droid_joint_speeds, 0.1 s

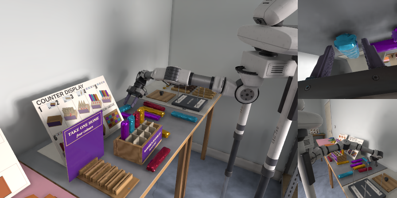R joints 20 97 118 59 106 97 55, 800 -360 31, 49 52 -70, -73 69 0, 51. Torso joints 585. Base. Camera 819 915 633, -11 -91 -40, -99 10 3

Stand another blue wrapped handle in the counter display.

[0.01, -0.02, 0.01, -0.01, 0.01, -0.01, -0.01, 0.53, 0.000, 0.000, 0.000, 0.00]
